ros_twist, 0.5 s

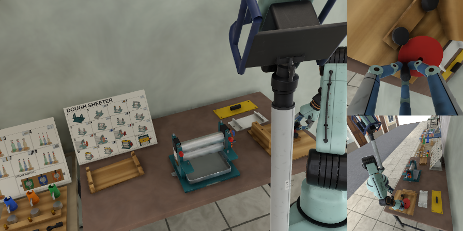R 434 -289 52, 31 31 -90, 90 20 38, 13, tips 0 -15 146, 13 7 147, -11 7 146. Base. Camera -491 597 978, 80 -21 -57, -31 -95 -10

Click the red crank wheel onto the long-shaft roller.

twist: {linear: {x: 0.040, y: 0.016, z: 0.040}, angular: {x: -0.34, y: 0.27, z: 0.24}}
gripper: {position: 0.027}
thumb: {thumb_x: 0.000, thumb_y: 0.013, thumb_z: -0.013}
index: {index_x: -0.014, index_y: -0.007, index_z: -0.021}
middle: {middle_x: 0.015, middle_y: -0.009, middle_z: -0.021}
cmd_vel: {linear: {x: 0.000, y: 0.000}, angular: {z: 0.000}}
